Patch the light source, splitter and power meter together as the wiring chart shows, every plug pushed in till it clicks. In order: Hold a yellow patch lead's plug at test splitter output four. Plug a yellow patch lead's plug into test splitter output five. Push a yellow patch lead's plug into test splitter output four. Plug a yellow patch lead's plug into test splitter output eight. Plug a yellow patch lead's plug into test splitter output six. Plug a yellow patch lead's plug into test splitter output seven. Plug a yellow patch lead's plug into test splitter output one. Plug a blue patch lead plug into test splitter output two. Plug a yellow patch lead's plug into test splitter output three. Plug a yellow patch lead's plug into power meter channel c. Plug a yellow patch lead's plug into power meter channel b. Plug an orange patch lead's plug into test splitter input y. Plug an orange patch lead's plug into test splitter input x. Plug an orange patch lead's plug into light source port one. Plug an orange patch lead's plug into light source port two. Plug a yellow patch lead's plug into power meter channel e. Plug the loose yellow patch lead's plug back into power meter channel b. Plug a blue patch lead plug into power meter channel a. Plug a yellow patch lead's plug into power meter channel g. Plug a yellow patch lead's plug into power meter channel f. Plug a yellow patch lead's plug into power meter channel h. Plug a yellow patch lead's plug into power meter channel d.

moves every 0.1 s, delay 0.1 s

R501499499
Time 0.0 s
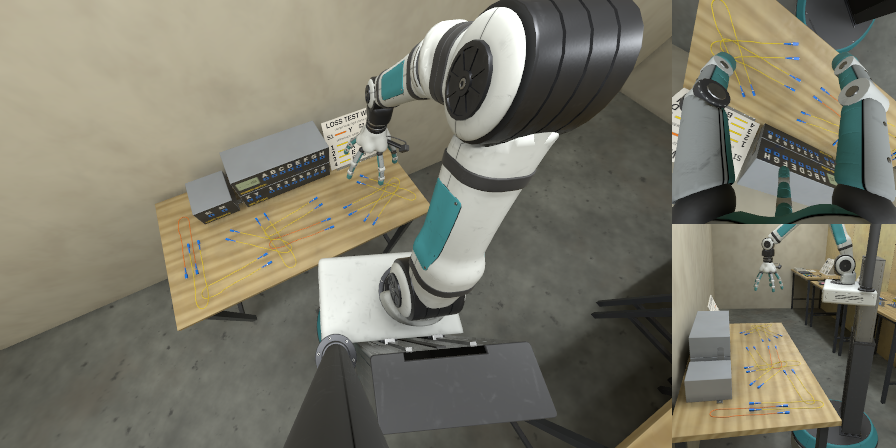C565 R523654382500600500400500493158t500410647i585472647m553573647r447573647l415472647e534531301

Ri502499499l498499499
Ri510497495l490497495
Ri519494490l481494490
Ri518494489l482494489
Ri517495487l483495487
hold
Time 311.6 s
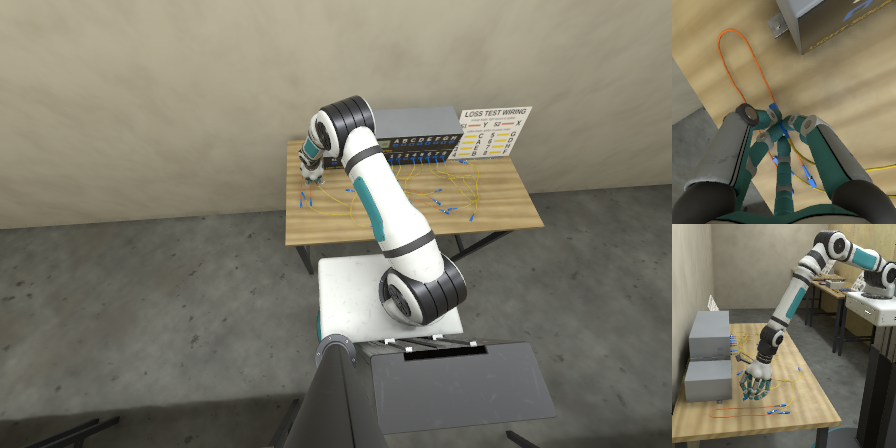C565 R467724419494595530518531407030t500482647i508500647m517522641r487518645l492500647e500584344

Rt500508498
hold
hold
Rt500497499
Rt500494498
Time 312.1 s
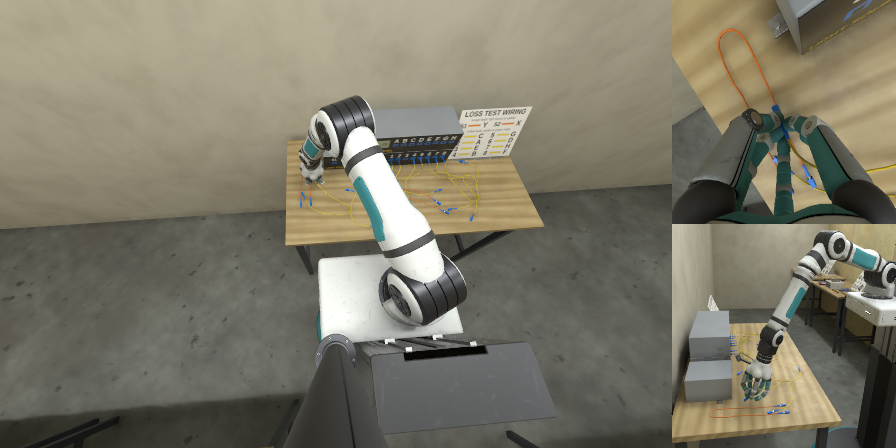C565 R467724419494595530518531407028t500486648i508501646m517522641r485520647l491501647e500584344

Rt500493498
Rt500494498l511500494
Rt500498500
Rt500503501l511501494
R502496498
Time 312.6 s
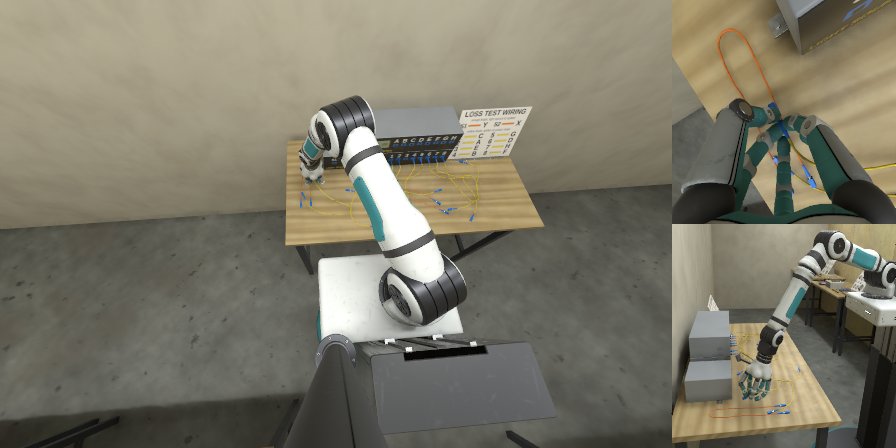C565 R467724419494595530518531407034t500478645i508500646m517522641r485520647l492499647e500584344

R509487494500502501500
R515479491499507502500
R516477491497516505500
R515480492496523508500
R515481493495527510500
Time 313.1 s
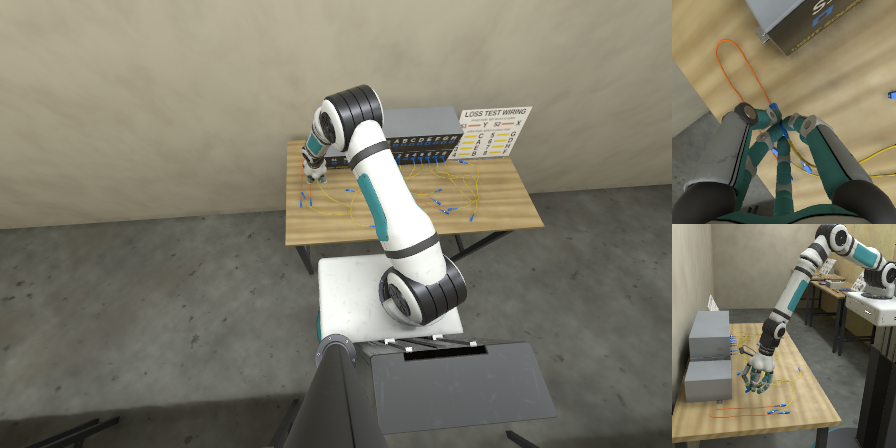C565 R472717416494596529505529405032t500481647i508500647m517522641r485520647l492500647e503576342

R514481492495528510500
R514481492495527510500
R514482492495527510500
R514482492495527510500
R514481492495527509500
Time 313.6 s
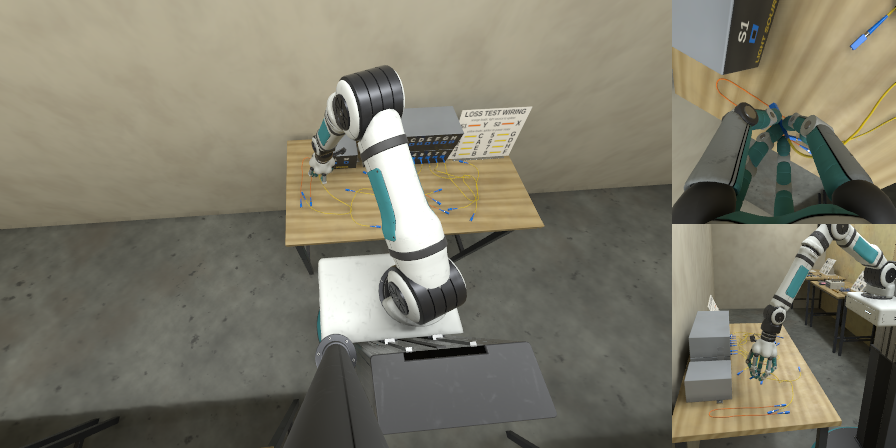C565 R479708412490596525453517414032t500481647i508500647m517522641r485520647l492500647e510566339

R514481492495527509500
R514482492495528510500
R516483493495528510500
R517485494495527509500
R518487495495527509500
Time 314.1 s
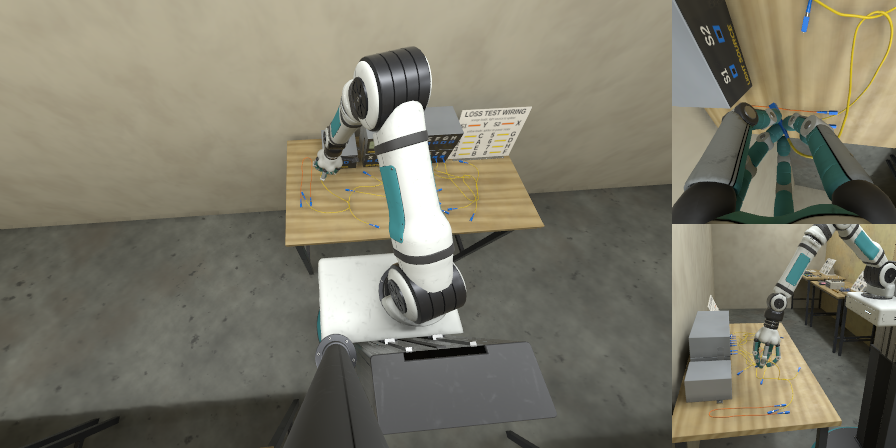C565 R486698408484596523414498449032t500481647i508500647m517522641r485520647l492500647e516557335

R519489495495527509500
R521492496495527509500
R522494497494527509500
R522497498494528509500
R522498499494527509500
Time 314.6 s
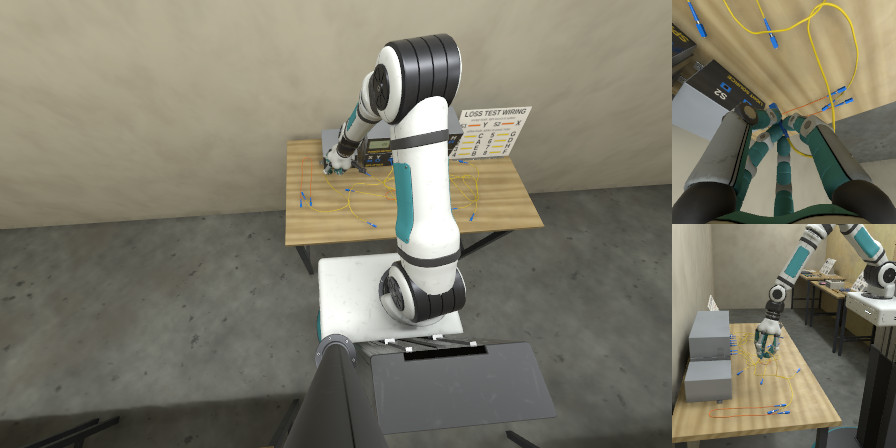C565 R496693406480595523402479499032t500481647i508500647m517522641r485520647l492500647e523552332

R522499499494527509500
R522500499494527508500
R522500499494527508500
R522500499495527509500
R523500499495528509500
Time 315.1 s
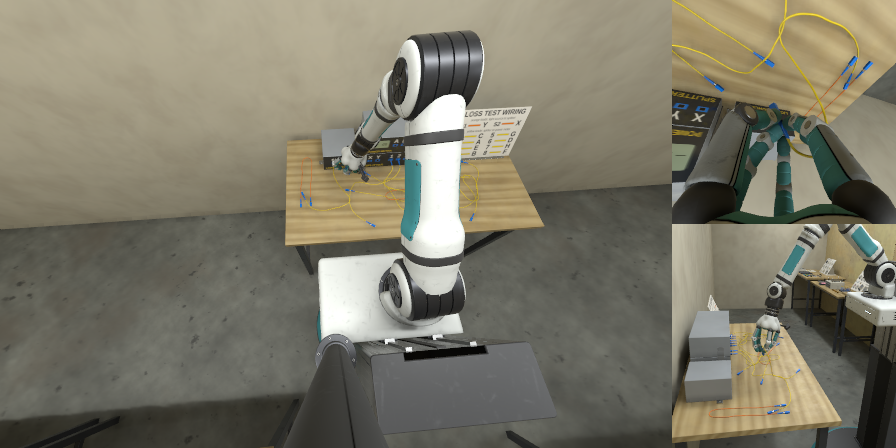C565 R507693406477594524420467550032t500481647i508500647m517522641r485520647l492500647e530551333

R523500498494528509500
R522500499495527509500
R522500499495527509500
R522500499495527509500
R521500499495527510500
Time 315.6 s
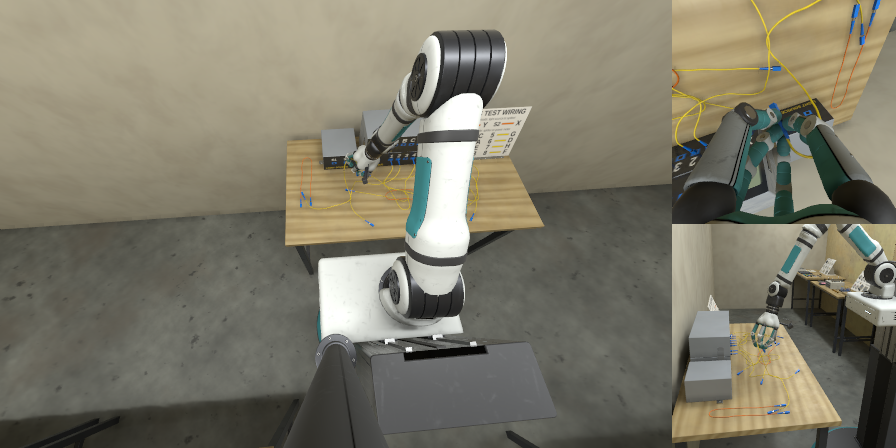C565 R519694406474592528463464585032t500481647i508500647m517522641r485520647l492500647e537550333

R522500499495527510500
R522500499495527510500
R522500499495527510500
R522500499495527510500
R522500499496528510500
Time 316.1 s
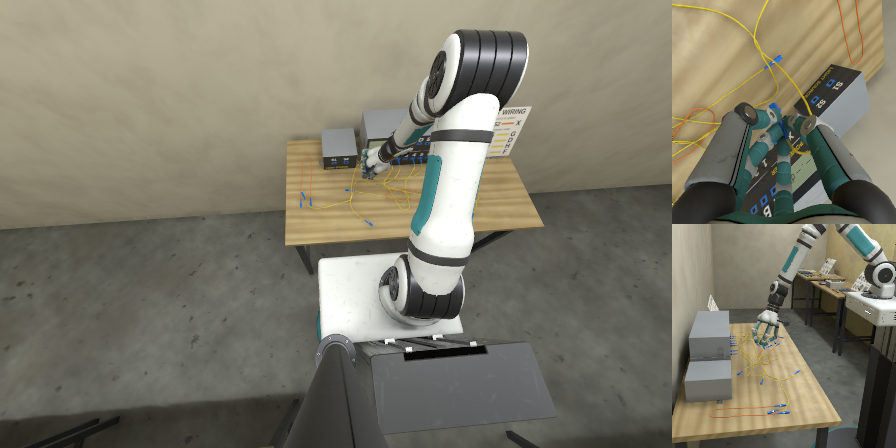C565 R530694406472590533517471594032t500481647i508500646m517522641r485520647l492500647e543551332

R521500499496528510500
R521500499496527510500
R522500498496527510500
R522500498496527510500
R522500499497527511500
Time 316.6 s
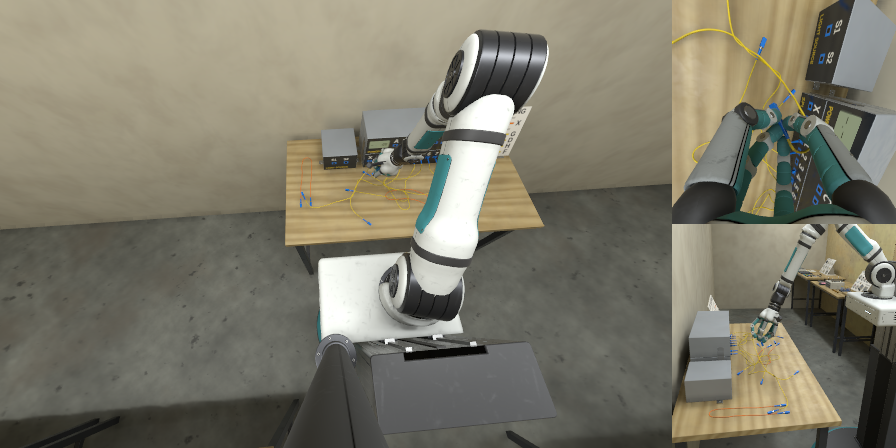C565 R542695406474588540566486573032t500481647i508500646m517522641r485520647l492500647e549551332

R522500500497527511500
R522501500497527511500
R522502500497527511500
R521504502497527511500
R520506504498526511500
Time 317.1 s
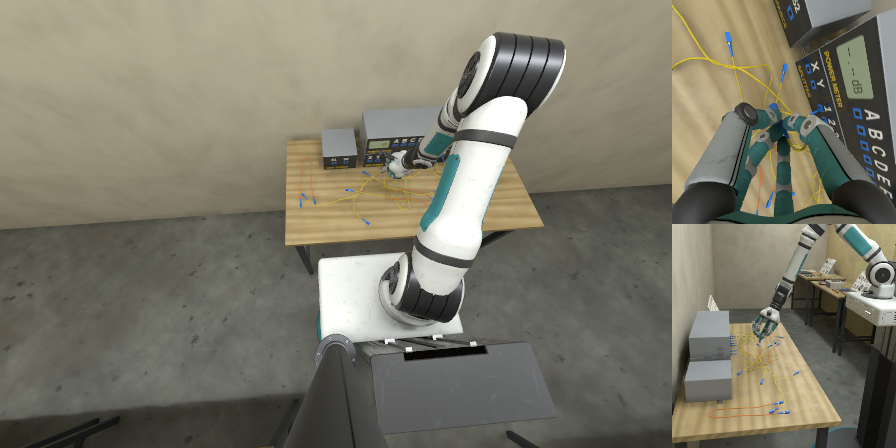C565 R554695407478586547595507531032t500481647i508500646m517522641r485520647l492500647e555552331

R519508506498526512500
R518510508498527512500
R517512510499527512500
R515514511499526513500
R514515511499526513500
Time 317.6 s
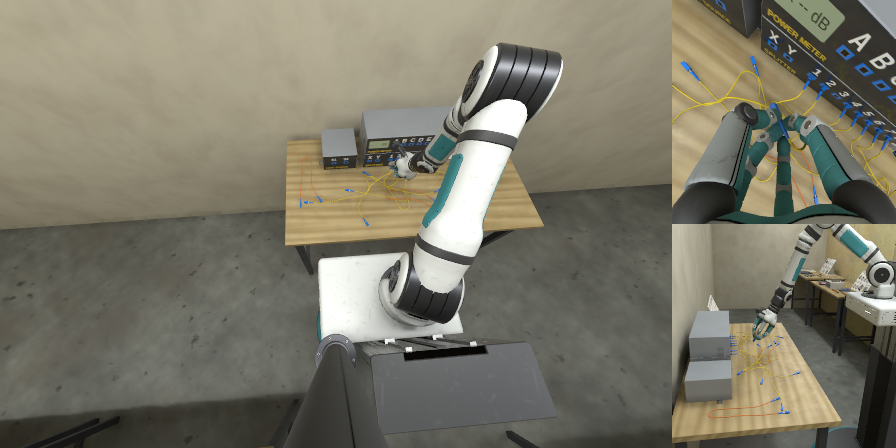C565 R564701411484583553594530481032t500481647i508500646m517522641r485520647l492500647e560557335

R514515512499526513500
R514515512500526513500
R514515512500527513500
R513515512501526513500
R513515513501526513500
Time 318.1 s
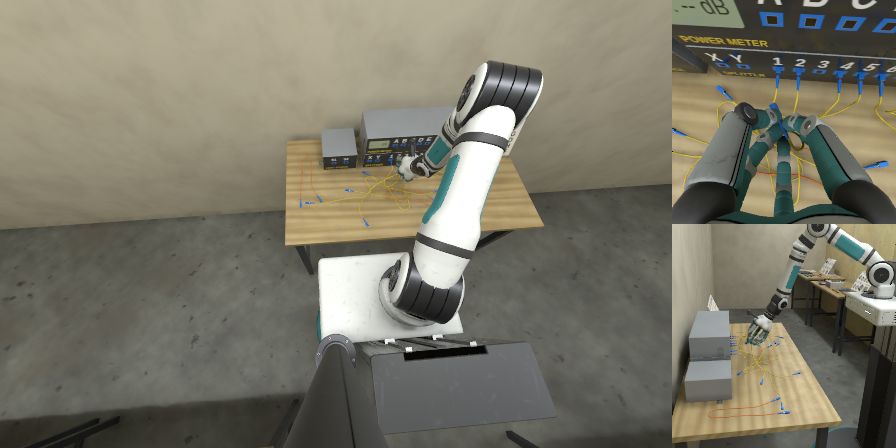C565 R572710418491581558563550440032t500481647i508500646m517522641r485520647l492500647e563566341

R514516513501526513500
R515518515502525513500
R517519516503521510500
R518519516503513505500
R515517513502505501500
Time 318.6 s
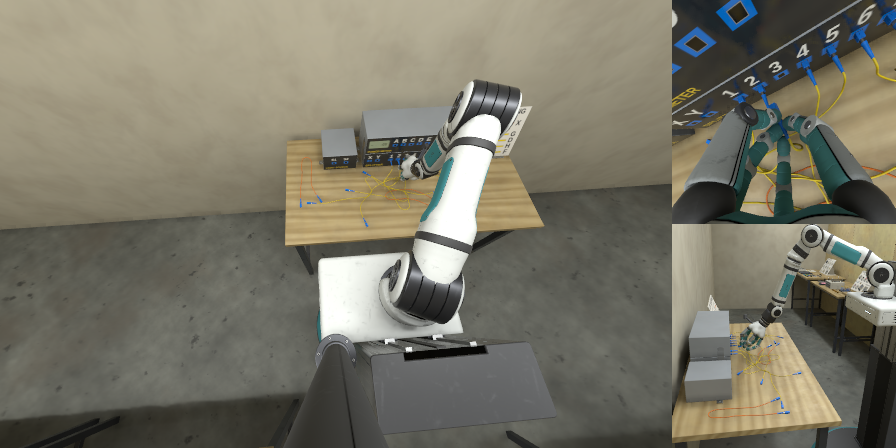C565 R580720427500578562517561423032t500481647i508500646m517522641r485520647l492500647e566578347

R509509507
hold
R500499499501500500500
hold
R500499499
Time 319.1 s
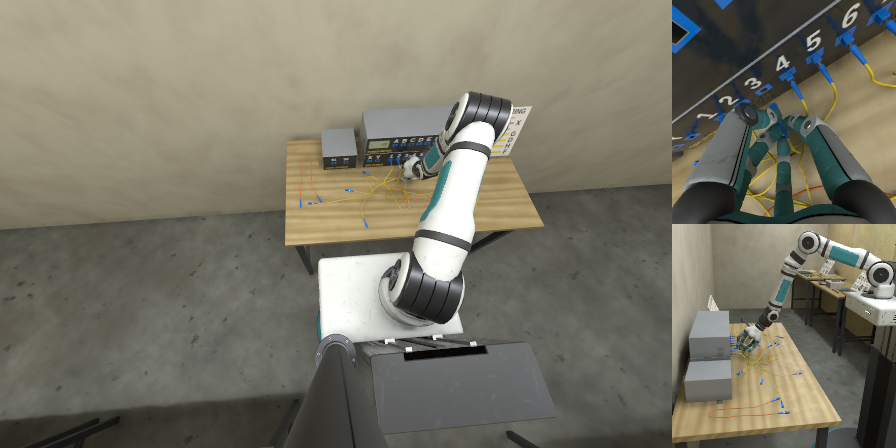C565 R584724430502577564512563424032t500481647i508500646m517522641r485520647l492500647e568584349

hold
hold
R499499498
hold
hold
R500499500
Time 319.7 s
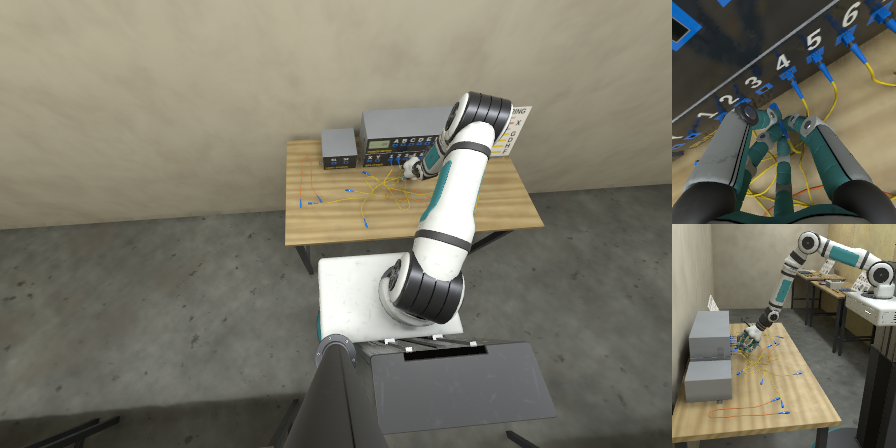C565 R584724430502577564512563424032t500481647i508500646m517522641r485520647l492500647e567584349

R500499503502500501500
R499499507505500501500
R500499509507500502500
R500499509507500502500
R500499506
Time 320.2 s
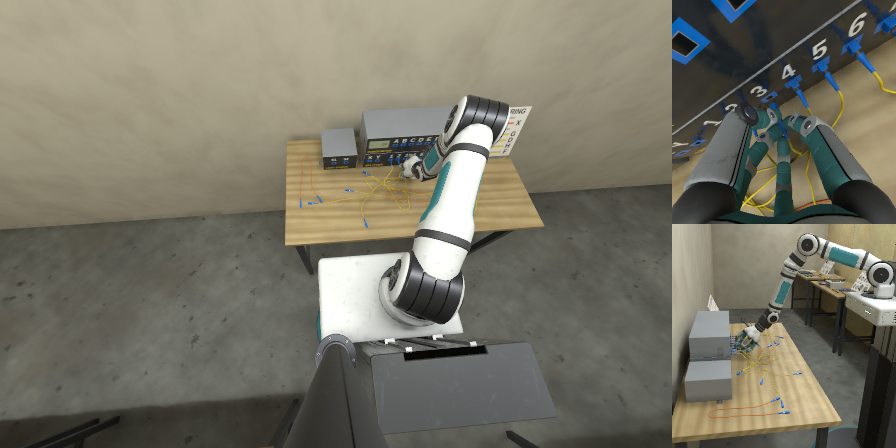C565 R584724434500572570511569429032t500481646i508500646m517522641r485520647l492500647e568587349

R499499504
R499498504
R499499504501499500500
R500499503507499501500
R500500501512499501500t500503501
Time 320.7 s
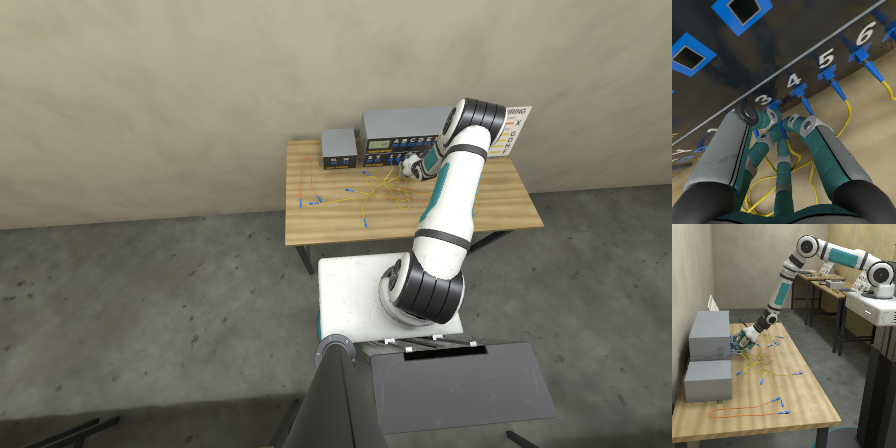C565 R584724437499569572511572431032t500482646i507501646m517523641r485520647l492501647e568588350

R500501501515499501500t500505501l510499495
R500501501516499501500t500506501
R501501501515499501500t500505499i492498496l510498495
R501500502515499501500t500504498
R500500502516499501500t500502496l510497495
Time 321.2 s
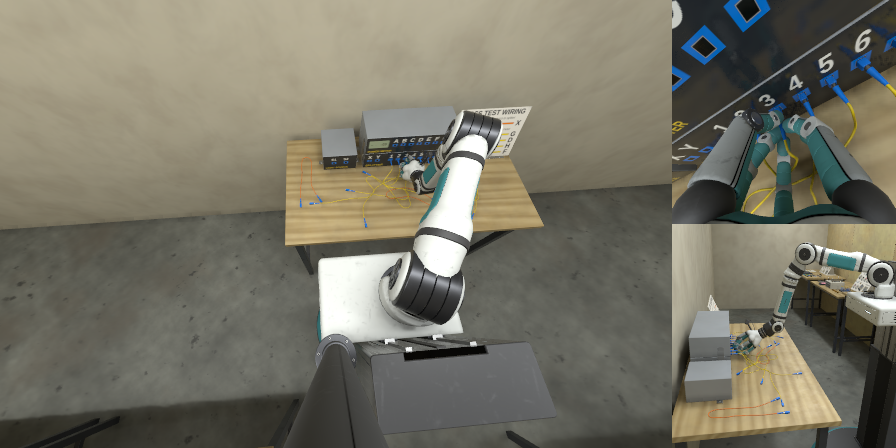C565 R584724437497548588511587452029t500486648i506502645m517522641r485520647l492502646e572597351

R500500502515499501500
R500500502510499501500t500498500
Rt500497501l507496497
Rt500497501i495497498
Ri494498497r500501500l507497497
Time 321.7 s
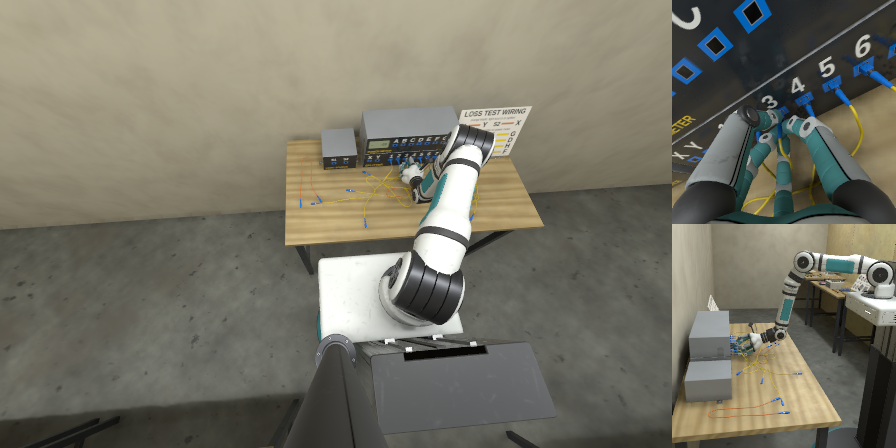C565 R584724438495533594510594468030t500483647i504502644m517522641r486519647l495502645e574607351

Rt500501500i494498497
Rm499500502
Rm498498502
Rt500502499
Rm496495501r504495500
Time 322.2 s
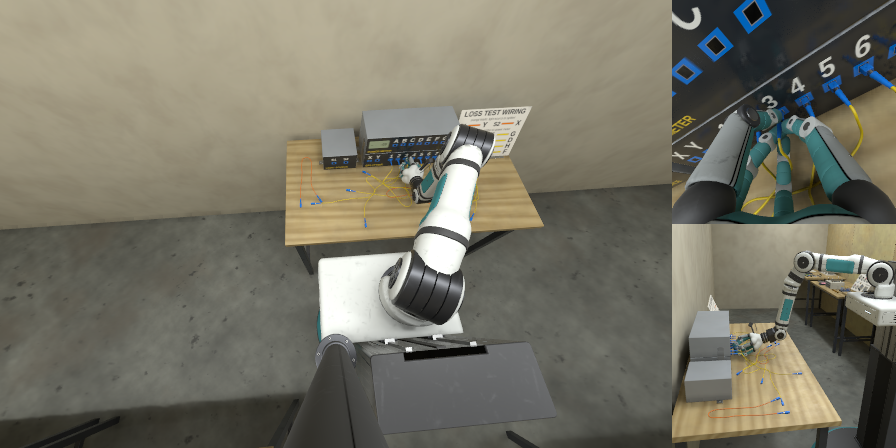C565 R584724438495533594510594468029t500482647i504501644m516521642r486519646l495502645e574607351

Rt500509500m496495501
Rt500509500m496495501r504495500
Rt500509500m496495501r504495500
Rt500511498m496495501r504495500
Rt500516494m496495500
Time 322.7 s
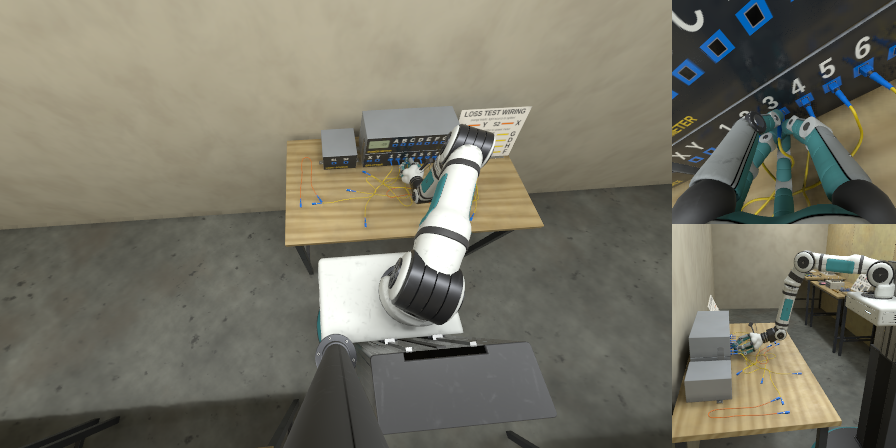C565 R584724438495532595510594468018t500485651i504502644m511515644r490514648l495502645e574607351

Rt500522488m496495500r504495499
Rt500521487m496495500r504493498
Rt500518489i495497498m497494500r505492498l507496497
Rt500516489m497494500r505492497
hold
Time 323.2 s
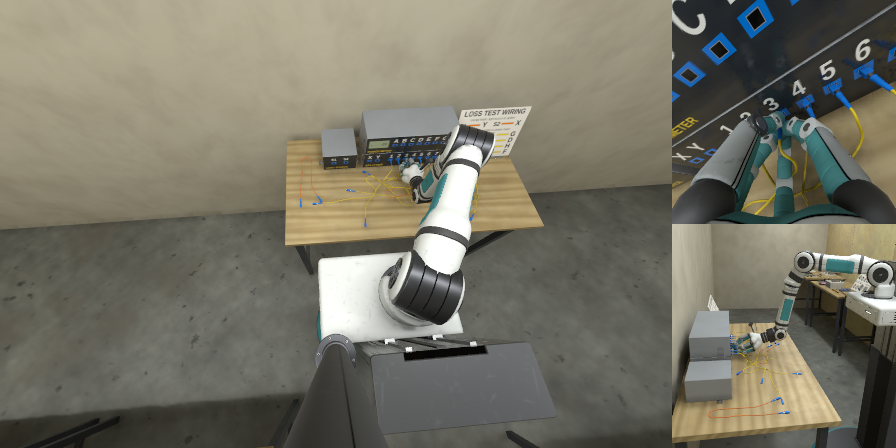C565 R584724438495532595510595469015t500488650i503503643m509514648r491515651l495504645e574607351

hold
hold
hold
Rt500505498m496493498
Rt500509496
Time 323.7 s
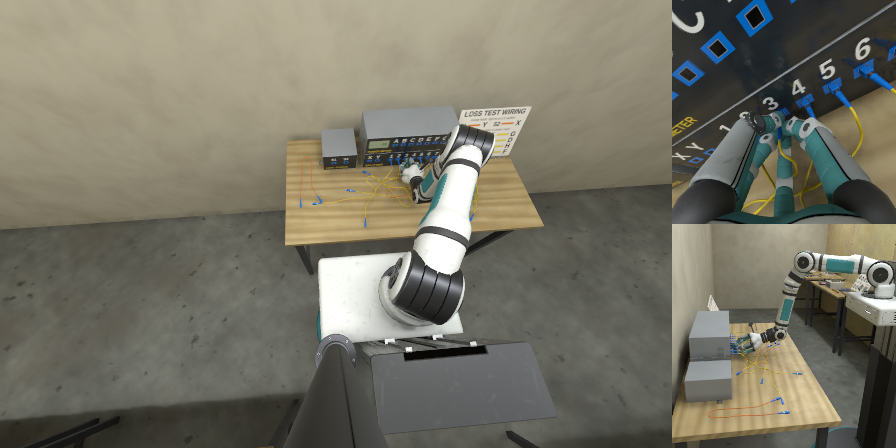C565 R584724438495532595510594469015t500487649i503502643m509513649r491514651l495503645e574607351

R500500501t500514493m496493497
R501500504t500520488
R501501506t500525484
R500501507t500526483
R500501507t500525483
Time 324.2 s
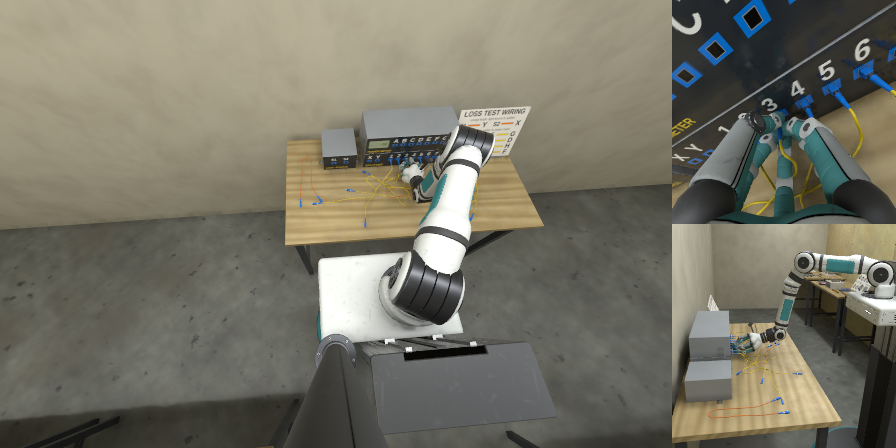C565 R584724439495532595510594469014t500488648i503503643m508514650r491515651l495504645e574607352

Rt500524483
R500502506i497494500l507494498
Rt500522485i497494500
Rt500520487i496494499l507494497
hold
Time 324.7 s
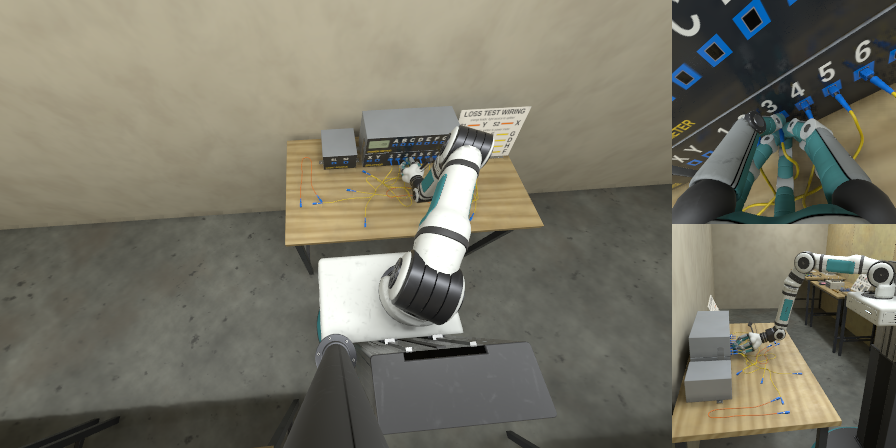C565 R584724440495532595510595469015t500490647i503505643m508515650r491516651l495506645e574608352

R499501507
R499501508
hold
hold
hold
R499503509
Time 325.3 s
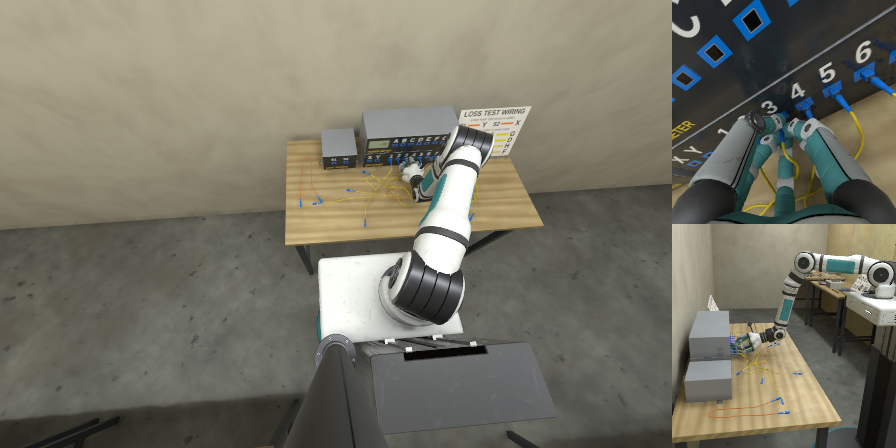C565 R584724440495532595510595469015t500490647i503505642m509515651r491517651l495506644e574607352

R499504510
R499504510499500503500
R499504509498500505500
R499504509499500501500
R498504509499500496500
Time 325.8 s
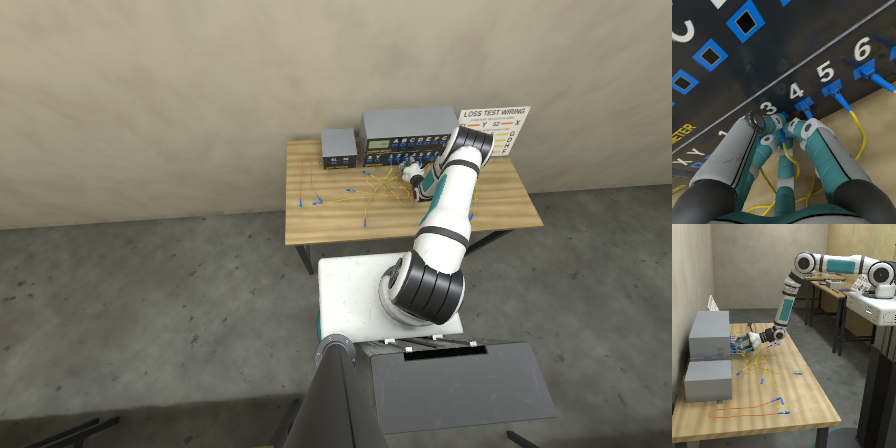C565 R584724441494532595506595469015t500490647i503505643m509515651r492517651l495506643e575608352

R498504509499500493500
R498504509499500493500
R498504509499500498500
R499503509499500504500
hold
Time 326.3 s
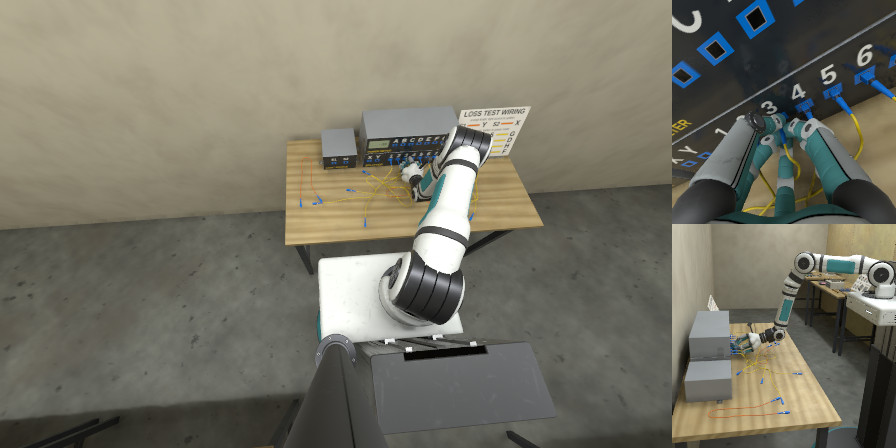C565 R584724441496532595512594469015t500490647i503505643m509515651r492517651l495506643e574608353

hold
hold
R498504510
R498504511499499501500
R498504511499499504500
R498504510498500505500
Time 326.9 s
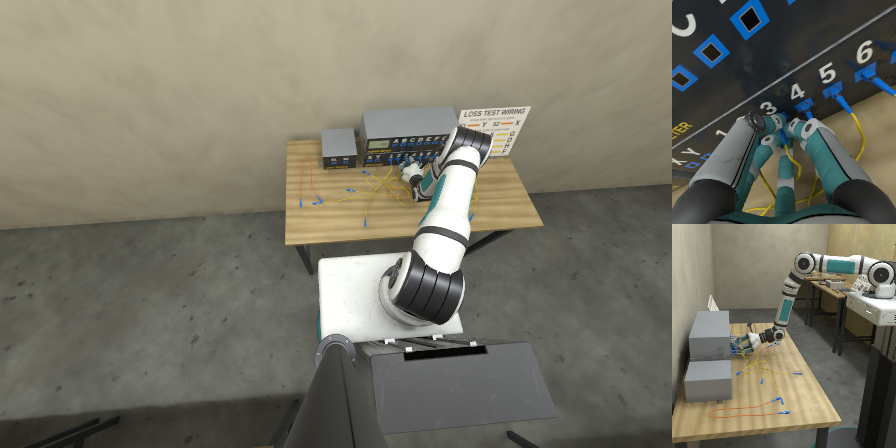C565 R584724442495532595509595469016t500490647i504506643m509516651r492517651l496507643e574608353

R498503510499500501500
R498503510499500495500
R497503510499500492500
R497503510500500493500
R498503509499500499500
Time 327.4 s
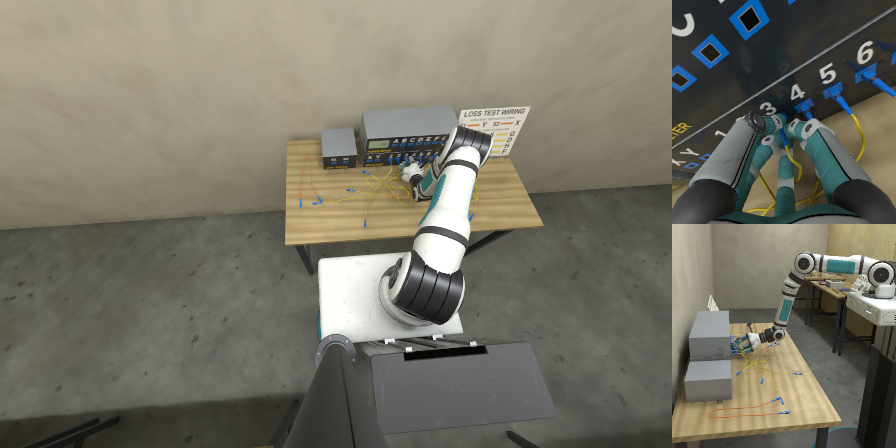C565 R584724442496532595511594469016t500490647i503506642m509516651r492518651l496507643e574608353

R498503509499500504500
R499502508499500504500
hold
hold
R499501506
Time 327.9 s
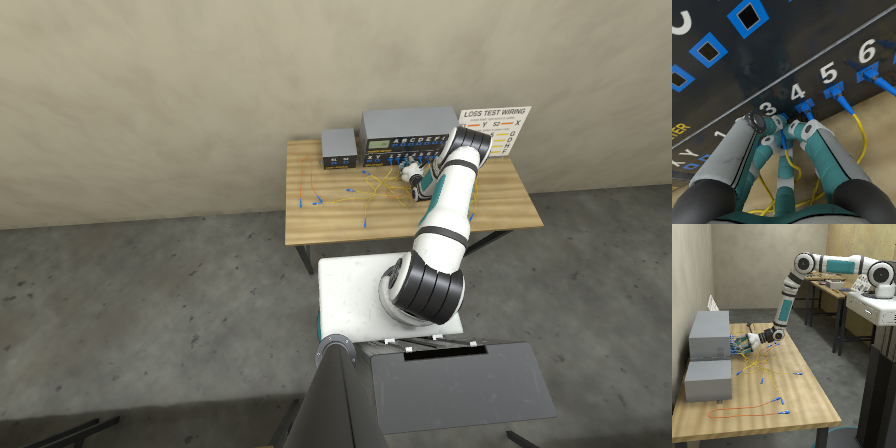C565 R584725442495532595510594468015t500491646i502507641m509516651r491518652l495507643e574608353

R499500504
R499500502500500500500
R499499500
hold
hold
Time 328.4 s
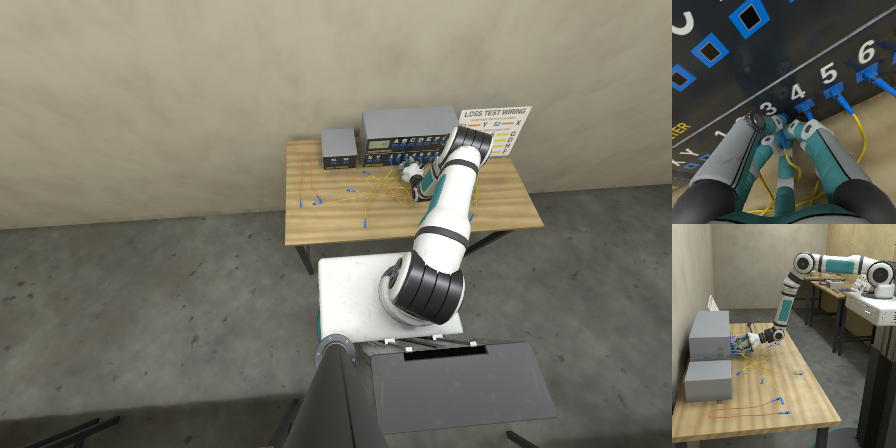C565 R584724441495532595510594469015t500491646i502507642m509516651r491518652l495507644e574608351

Rt500501501m505504500r494503500
hold
Rt500505500m505504500r494504500
Rt500508498i495493499m504505500r496505500
Rt500512496m504505500r496505500
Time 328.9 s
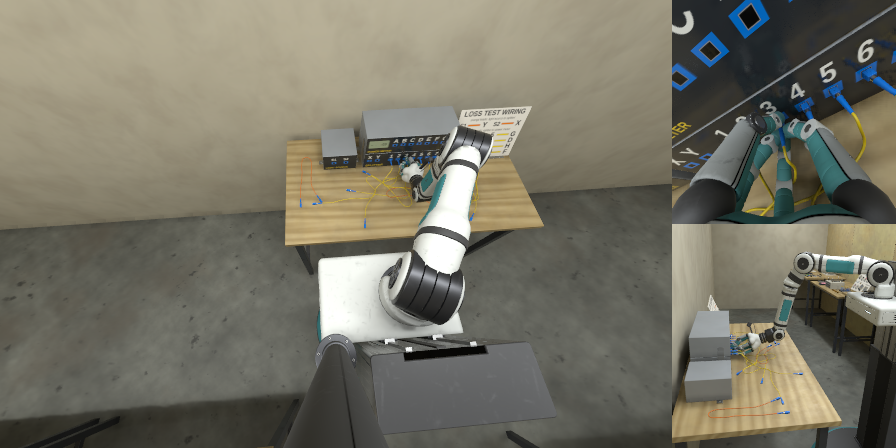C565 R584725440495532595510594469025t500488649i503506642m514519651r485521651l495506644e574608352

Rt500515492i495494498m503504499r497503499
hold
hold
hold
R499500497
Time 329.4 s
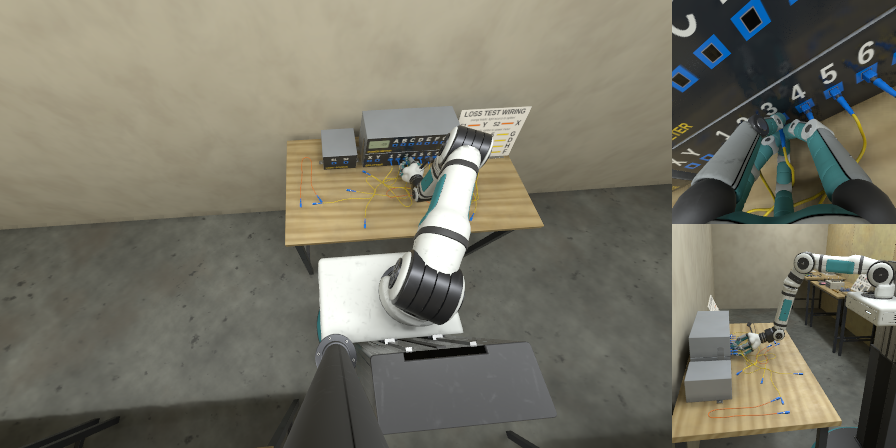C565 R584724441495532595510595469030t500490649i503507642m517523650r482524650l495508643e574608352

R499500493
R499500489
R499500486
R500499486
R500498490498500500500
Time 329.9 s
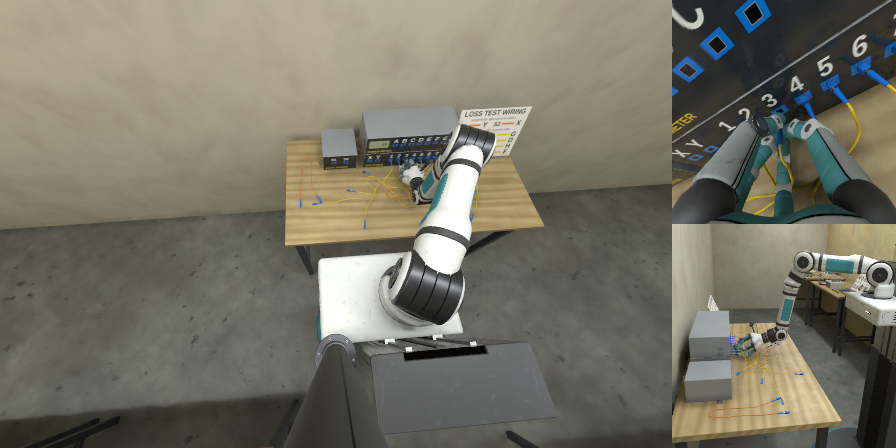C565 R584724436495532595510594469030t500490649i502506642m517524650r482524650l494507644e575607351

R499499493493500500500t500504495m497496497r502497497
R499498496488500499500t500503495
R500497497486501499500t500504495r503497498
R500498497485501499500t500511492i495497498r501499499
R500498497485501498500t500517491i495498497
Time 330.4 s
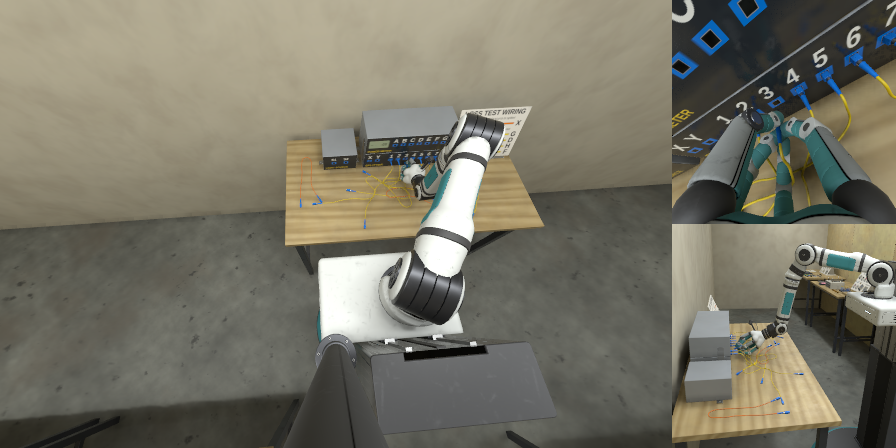C565 R584724433496548587510587452027t500486648i502502642m514520647r485520647l495505644e574598350

R500497497485501498500t500516493l506495498
R500498497485501499500
R500498498486501499500
R500498499491501499500
hold
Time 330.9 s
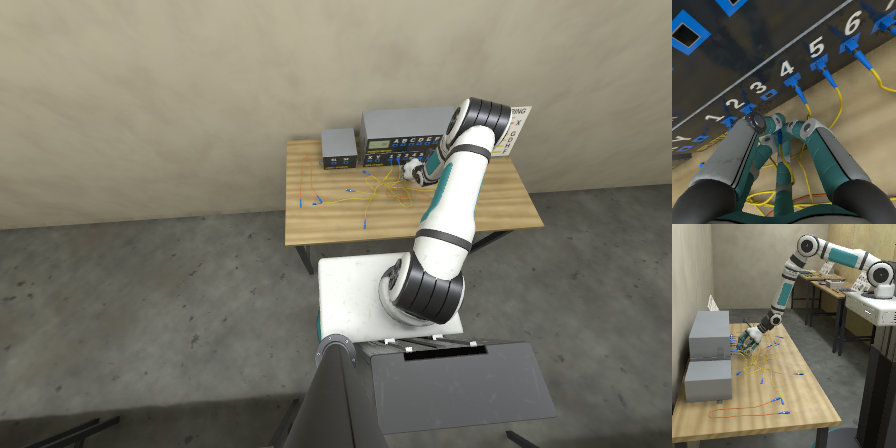C565 R584724432499569572511572431024t500489647i502504641m514520647r485520647l494507644e570588349

hold
R502495493499496498500
R503492487498491496500
R504491485498483493500
R503492487499476490500
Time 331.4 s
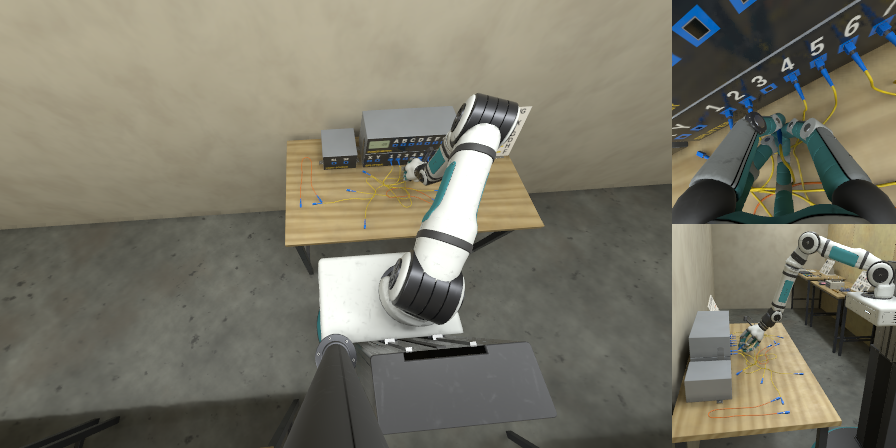C565 R585722429496572569521569430024t500489648i502504641m514520647r485520647l494507644e571585347

R503493489499473489500
R503493489498473488500
R503493489498473488500
R502493489499473488500
R503493489499474488500
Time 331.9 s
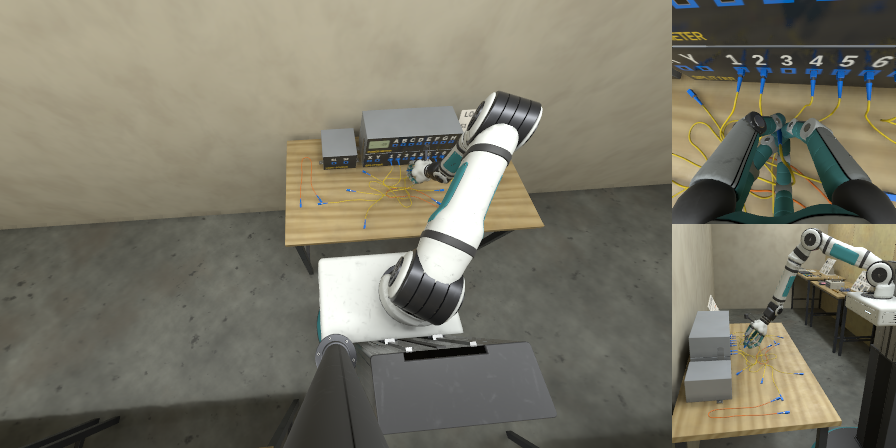C565 R586719423479577561566557451024t500489647i502504641m514520647r485520647l494507644e576581343

R503493490498474487500
R502494490498473487500
R502496489498473487500
R502496489498474487500
R502495490498474487500
